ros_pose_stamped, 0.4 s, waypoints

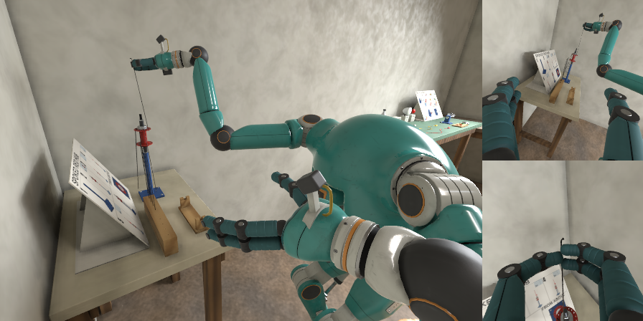R 719 -415 520, 98 -17 -13, -18 -98 -4, 0, tips 0 -8 129, 12 5 130, -12 5 131. L 450 239 329, 51 -85 -11, -82 -52 21, 126, tips 0 75 145, 12 -74 147, -12 -74 147. Base. Camera 534 548 525, -20 -91 -37, -98 21 2
right_pose: {position: {x: 0.7190, y: -0.4153, z: 0.5199}, orientation: {x: 0.749, y: -0.079, z: 0.656, w: 0.045}}
right_gripper: {position: 0.0000}
right_thumb: {thumb_x: 0.0000, thumb_y: -0.0080, thumb_z: 0.1292}
right_index: {index_x: 0.0115, index_y: 0.0053, index_z: 0.1303}
right_middle: {middle_x: -0.0115, middle_y: 0.0046, middle_z: 0.1306}
left_pose: {position: {x: 0.4502, y: 0.2388, z: 0.3289}, orientation: {x: 0.684, y: -0.294, z: 0.542, w: 0.389}}
left_gripper: {position: 0.1261}
left_thumb: {thumb_x: 0.0000, thumb_y: 0.0751, thumb_z: 0.1454}
left_index: {index_x: 0.0115, index_y: -0.0741, index_z: 0.1465}
left_middle: {middle_x: -0.0115, middle_y: -0.0741, middle_z: 0.1465}
base: {forward: 0.0000, left: 0.0000, turn_left: 0.000}

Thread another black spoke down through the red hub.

right_pose: {position: {x: 0.7106, y: -0.4046, z: 0.4282}, orientation: {x: 0.753, y: -0.073, z: 0.652, w: 0.051}}
right_thumb: {thumb_x: 0.0000, thumb_y: -0.0063, thumb_z: 0.1281}
right_index: {index_x: 0.0115, index_y: 0.0044, index_z: 0.1300}
right_middle: {middle_x: -0.0115, middle_y: 0.0036, middle_z: 0.1305}
base: {forward: -0.0001, left: 0.0001, turn_left: 0.000}
